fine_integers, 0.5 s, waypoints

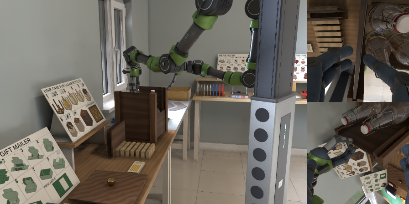R 599 -23 1170, 55 61 -56, -61 -17 -78, 126, tips 0 -75 145, 12 74 146, -12 74 146. L 699 117 1102, -3 9 -100, 39 -92 -9, 15, tips 0 17 145, 12 -16 146, -12 -16 147. Base. Camera -610 1333 1414, 67 -71 -21, -73 -69 -1
59887,-2333,116955,-18681,11191,-2232,12610,0,-7494,14521,1152,7386,14647,-1152,7386,14647,69886,11729,110233,-29868,-6069,214,1529,0,1669,14506,1151,-1553,14616,-1152,-1588,14676,0,0,0

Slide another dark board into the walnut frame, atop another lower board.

59881,-2334,116963,-18685,11190,-2239,12610,0,-7491,14495,1152,7405,14618,-1151,7406,14618,69021,13304,112707,-28970,824,-2492,1549,0,1763,14505,1151,-1494,14619,-1151,-1643,14673,-2,6,1
